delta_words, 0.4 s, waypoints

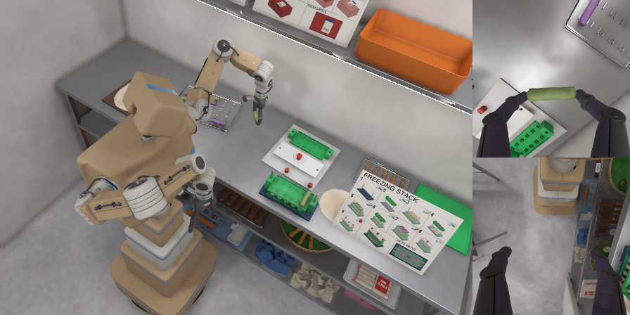R -18 1172 654, 0 100 0, 53 0 85, 126, tips 0 -74 146, 0 74 147. L 219 1260 1283, 0 100 1, -19 -1 98, 75, tips 0 47 146, 0 -45 147. Base. Camera 1414, 7 78 62, 100 -9 0

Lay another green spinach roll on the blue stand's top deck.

R right 0 tipaway 0 L right 60 up 10 near 100 tipnear 1 cw 21 close 3t500499500i500502500 B499500500
